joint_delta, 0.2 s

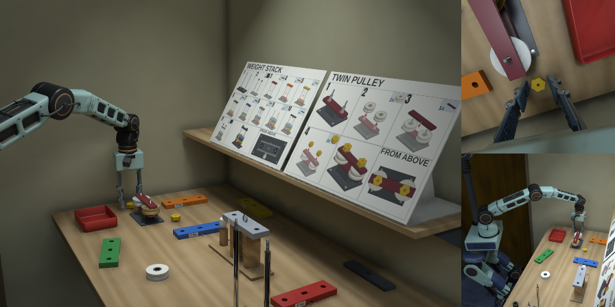R joints -10 65 10 51 -10 64 -47, 679 167 26, 0 0 -100, -91 41 0, 44. Torso joints 310. Camera -325 -1220 628, 72 65 -25, 67 -74 0

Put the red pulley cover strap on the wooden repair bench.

R484474464497539525683500
